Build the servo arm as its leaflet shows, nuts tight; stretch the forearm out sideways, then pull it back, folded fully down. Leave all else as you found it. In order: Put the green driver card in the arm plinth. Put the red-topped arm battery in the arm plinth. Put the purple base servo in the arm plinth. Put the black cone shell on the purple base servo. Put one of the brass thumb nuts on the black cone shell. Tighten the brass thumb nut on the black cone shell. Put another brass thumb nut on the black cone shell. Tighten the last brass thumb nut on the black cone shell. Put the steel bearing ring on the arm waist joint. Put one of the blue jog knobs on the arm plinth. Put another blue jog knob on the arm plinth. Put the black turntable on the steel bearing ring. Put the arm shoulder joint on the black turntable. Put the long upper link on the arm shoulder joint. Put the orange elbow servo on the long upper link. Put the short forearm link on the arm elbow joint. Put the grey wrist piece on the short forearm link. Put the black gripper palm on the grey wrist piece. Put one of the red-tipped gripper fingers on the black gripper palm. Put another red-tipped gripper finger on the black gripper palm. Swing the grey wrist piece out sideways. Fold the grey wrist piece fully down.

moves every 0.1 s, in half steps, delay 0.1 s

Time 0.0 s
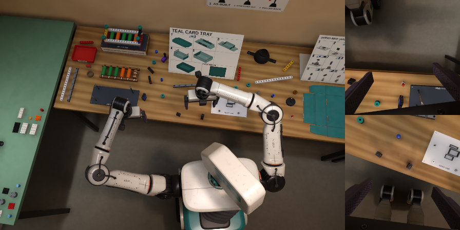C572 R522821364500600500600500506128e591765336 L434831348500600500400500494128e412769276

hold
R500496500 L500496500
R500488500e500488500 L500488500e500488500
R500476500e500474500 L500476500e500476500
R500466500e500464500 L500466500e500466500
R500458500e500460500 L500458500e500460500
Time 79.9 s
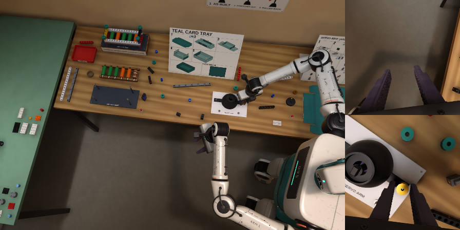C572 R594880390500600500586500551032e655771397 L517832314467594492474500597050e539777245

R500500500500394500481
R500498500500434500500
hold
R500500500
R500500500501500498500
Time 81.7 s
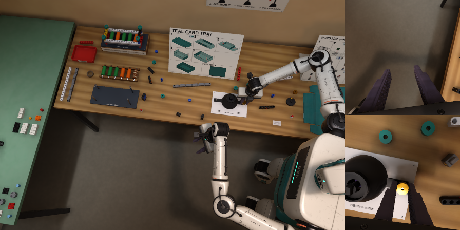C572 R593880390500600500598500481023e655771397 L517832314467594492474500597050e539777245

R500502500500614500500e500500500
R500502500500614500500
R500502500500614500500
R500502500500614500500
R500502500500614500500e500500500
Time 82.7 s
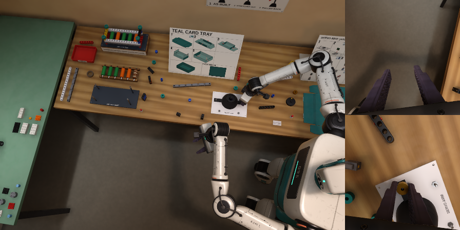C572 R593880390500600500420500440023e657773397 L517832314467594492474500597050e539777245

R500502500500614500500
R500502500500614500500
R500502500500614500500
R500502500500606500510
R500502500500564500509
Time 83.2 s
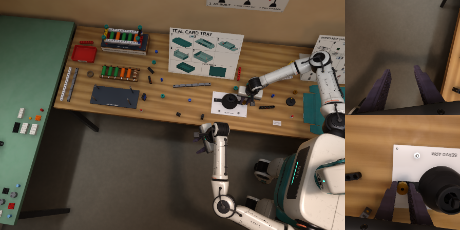C572 R594880390500600500406500534023e657773397 L517832314467594492474500597050e539777245

R500502500500522500500
hold
hold
hold
R500500500500490500500
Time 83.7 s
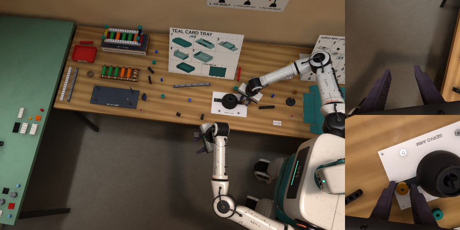C572 R594881390500600500420500560032e657774397 L517832314467594492474500597050e539777245

R500500500500450500500
R500500500500408500500e494494501
R500500500500390500500
R500498500500388500500
R500500500500386500500
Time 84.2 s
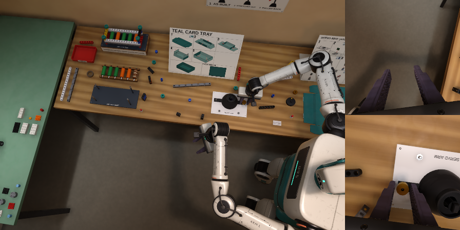C572 R594881390500600500400500494032e657773397 L517832314467594492474500597050e539777245

R500500500500386500500
R500500500500386500500e494494501
R500500500500386500500
R497500500500386500500
R500500500500386500500
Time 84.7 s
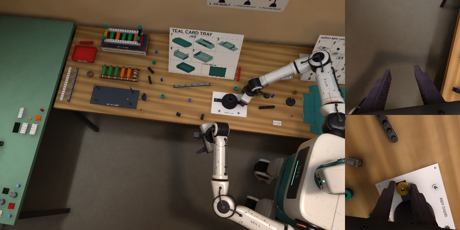C572 R594881390500600500450500413032e656772397 L517832314467594491474500597050e539777245

R500500500500388500500
R500500500500388500500e494492501
R500500500498386499500
R500498500498386499500
R500500500500386500500
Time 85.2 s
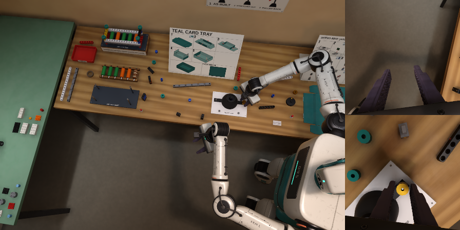C572 R593881390500600500563500422032e655771397 L517832314467594492474500597050e539777245

R500500500500386500500
R500500500500386500500
R500500500500386500500e494492501
R500500500500388500500
R498500499500388500500
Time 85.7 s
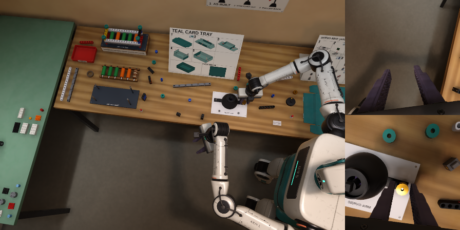C572 R594881390500600500600500510032e655771397 L517832314467594491474500597050e539777245

R501500498498386499500
R500500500500394500482
R499500502500434500500
hold
R500500500500496500500
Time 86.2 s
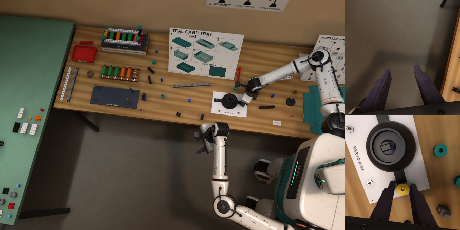C572 R593881390500600500551500586024e655770397 L517832314467594492474500597050e539777245

hold
hold
hold
hold
R500500500501550498500
R500500500501598498500e497496500
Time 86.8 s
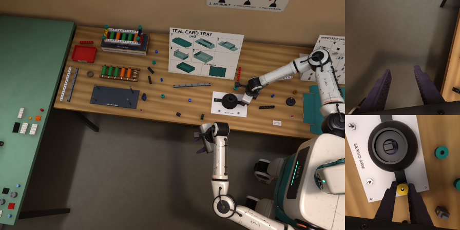C572 R593881390500600500554500584023e655770397 L517832314467594492474500597050e539777245

R500500500500612500500
R500500500500614500500
R500500500500614500500
R500500500500614500500
R500500500500614500500
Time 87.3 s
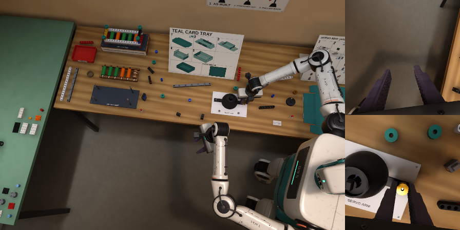C572 R594881390500600500600500491023e655771397 L517832314467594491474500597050e539777245

R500500500500614500500e497498500
R500500500501614498500
R500500500501614498500
R500500500500614500500
R500500500500616500500
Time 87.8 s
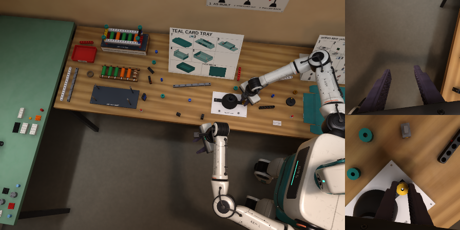C572 R594881390500600500527500404023e656772397 L517832314467594492474500597050e539777245

R500500500500616500500
R500500500500614500500e500500500
R500500500500614500500
R500500500500614500500
R500502500500614500500
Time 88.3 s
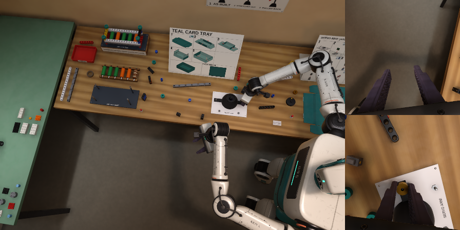C572 R594881390500600500434500425023e656772397 L517832314467594492474500597050e539777245

R500502500500614500500
R500502500501614498500e497498500
R500502500501614498500
R500502500500614500500
R500502500500606500510
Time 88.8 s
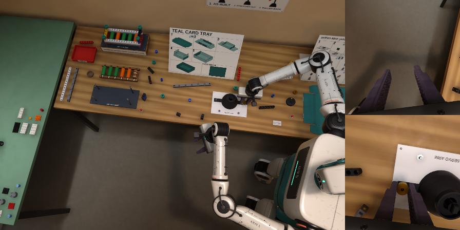C572 R593881390500600500403500524023e657773397 L517832314467594492474500597050e539777245

R500502500501566498509
hold
R500500500500502500500
R500500500500492500500
R500500500500452500500
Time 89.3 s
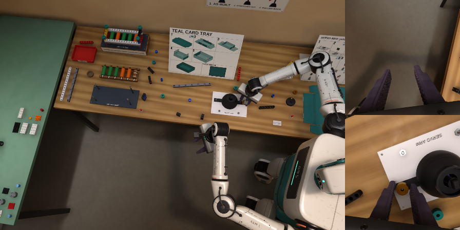C572 R593881390500600500420500560032e657774397 L517832314467594491474500597050e539777245

R500500500500408500500e494492501
R502500501500390500500
R500500500500386500500
R500500500500386500500
R498500499500386500500
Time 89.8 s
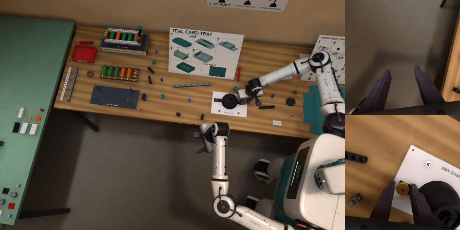C572 R594881390500600500407500463032e656773397 L517832314467594491474500597050e539777245

R500500500500386500500
R500500500498386499500e494494501
R500500500498388499500
R499500502500388500500
R500500500500386500500
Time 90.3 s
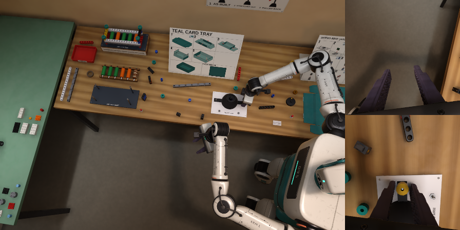C572 R594881390500600500479500402032e656772397 L517832314467594492474500597050e539777245

R500500500500386500500
R500500500500386500500e494492501
R500500500498386499500
R500498500498386499500
R500500500500386500500
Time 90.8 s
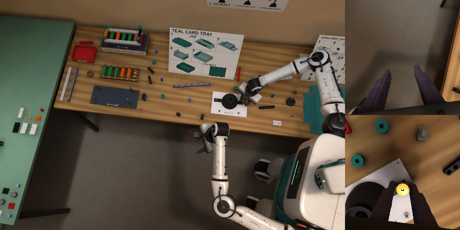C572 R593881390500600500578500437032e655771397 L517832314467594492474500597050e539777245

R500500500500386500500
R500500500500388500500
R500500500498388499500e494492501
R500500500498386499500
R500500500500386500500
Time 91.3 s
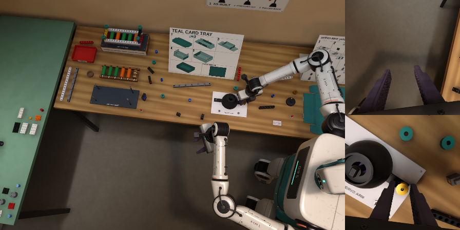C572 R593881390500600500592500540032e655771397 L517832314467594491474500597050e539777245

R501500498500394500481
R500500500500434500500
R500500500500478500500
hold
hold
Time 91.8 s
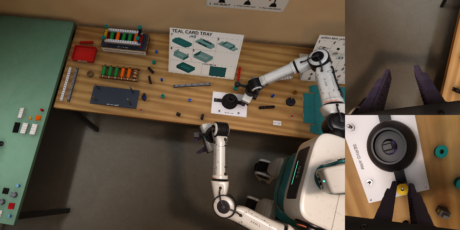C572 R594881390500600500551500586023e655770397 L517832314467594492474500597050e539777245

hold
R500500500500500500500
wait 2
R500502500500548500500
R500502500500598500500e497498500
R500502500500612500500
R500502500500612500500
R500502500500614500500
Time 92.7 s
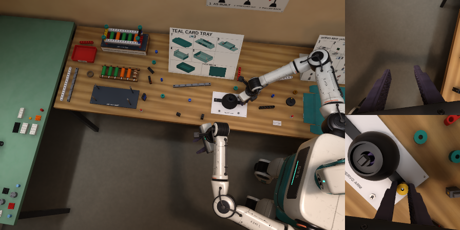C572 R594881390500600500594500534023e655771397 L517832313467594492474500597050e539777245

R500502500500614500500
R500502500500614500500
R500502500500614500500e500500500
R500502500500614500500
R500502500500614500500
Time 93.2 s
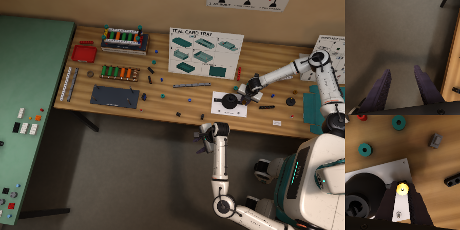C572 R593881390500600500580500440023e655771397 L517832314467594492474500597050e539777245

R500502500500614500500
R500502500500614500500e497498500
R500502500500612500500
R500502500500612500500
R500502500500614500500
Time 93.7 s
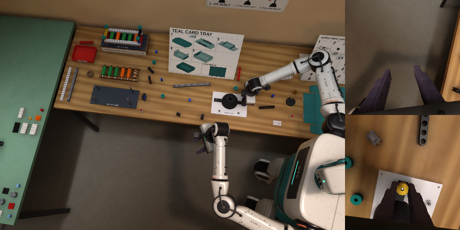C572 R593881390500600500484500401023e656772397 L517832313467594492474500597050e539777245

R500502500500614500500
R500502500500614500500
R500502500500614500500
R500502500500614500500e497498500
R500502500500614500500
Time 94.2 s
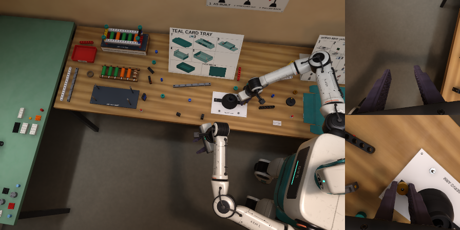C572 R594881390500600500405500469023e657773397 L517832314467594492474500597050e539777245

R500502500500614500500
R500502500500606500510
R500502500500564500509
R500502500500522500500
hold
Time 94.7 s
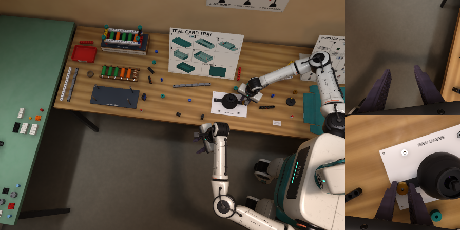C572 R594881390500600500419500559023e657774397 L517832314467594492474500597050e539777245

hold
hold
R500500500500492500500
R500500500500450500500
R500500500500408500500
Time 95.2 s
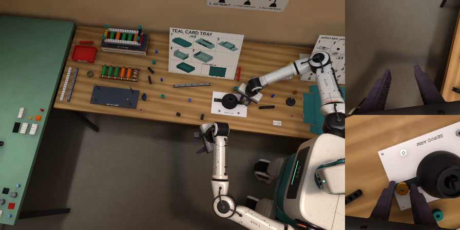C572 R593881390500600500418500558032e657774397 L517832314467594492474500597050e539777245

R500500500500390500500e494494501
R500500500500386500500
R499498502500386500500
R500500500500386500500
R500500500500386500500
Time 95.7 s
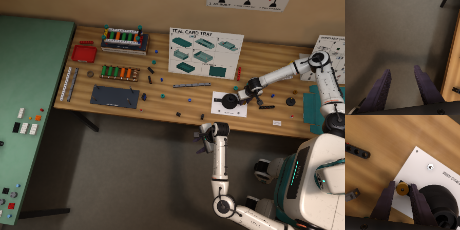C572 R594881390500600500407500462032e656773397 L517832314467594492474500597050e539777245

R500500500500386500500e494494501
R500500500500388500500
R498500499500388500500
R500500500498386499500
R500500500498386499500
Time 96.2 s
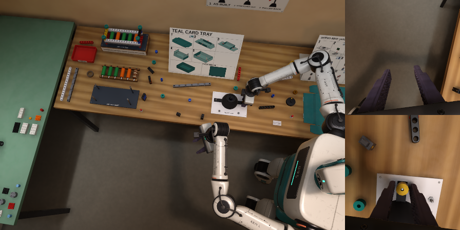C572 R594881390500600501491501400032e656772397 L517832314467594491474500597050e539777245

R500500500500386500500e494492501
R500500500500386500500
R500498500500386500500
R500500500498386499500
R500500500498388499500
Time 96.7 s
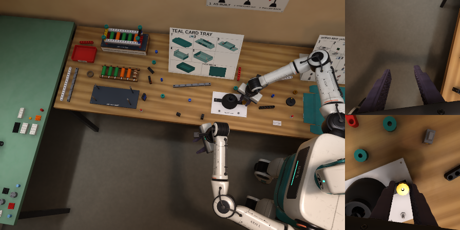C572 R594881390500600500590500456032e655771397 L517832314467594492474500597050e539777245

R500500500500388500500
R500500500500386500500e497496500
R500500500500386500500
R500500500500386500500
R500500500500394500481e494494501
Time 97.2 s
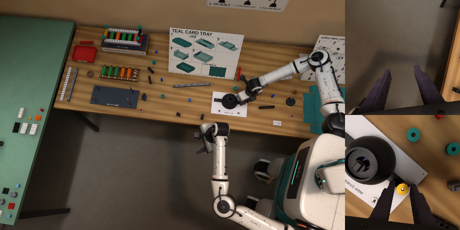C572 R593881390500600500580500560032e655771397 L517832314467594492474500597050e539777245

R500500500500434500500
hold
hold
R500500500500500500500
hold
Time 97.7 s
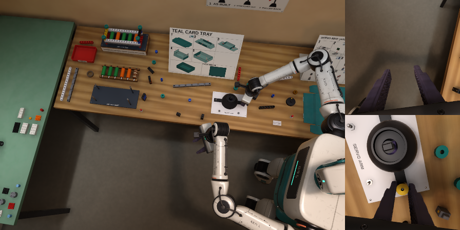C572 R594881390500600500551500586024e654770397 L517832314467594492474500597050e539777245

hold
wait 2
R500500500500548500500
R500500500500596500500
R500500500500612500500
R500500500500614500500
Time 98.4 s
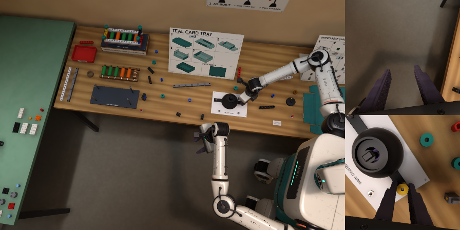C572 R593881390500600500584500554023e655771397 L517832314467594492474500597050e539777245

R500502500500614500500e500500500
R500502500500614500500
R500502500500614500500
R500502500500614500500
R500502500500612500500e500500500
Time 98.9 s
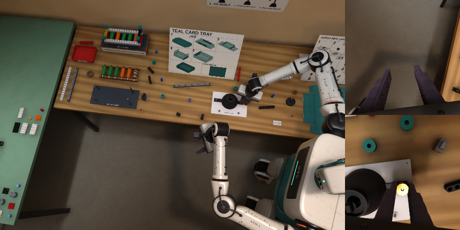C572 R594881390500600500586500450023e655772397 L517832314467594492474500597050e539777245

R500502500500612500500
R500502500500614500500
R500502500500614500500
R500502500500614500500
R500502500500614500500e500500500
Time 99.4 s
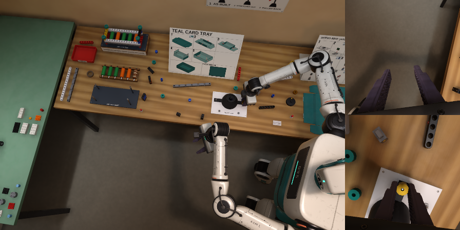C572 R594881390500600500495500400023e656772397 L517832314467594492474500597050e539777245

R500502500500614500500
R500502500500608500500
R500502500500582500500
R500502500500552500500
R500502500500540500500
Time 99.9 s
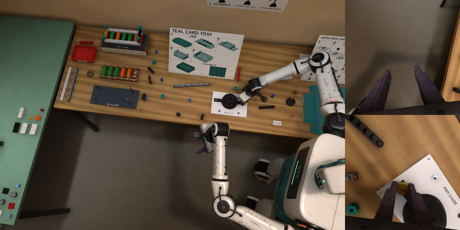C572 R594881390500600500417500444023e656773397 L517832313467594492474500597050e539777245

R500502500500538500500
R500502500500538500500
R500502500500542500500e497496500
R500502500500568500500
R500502500500598500500
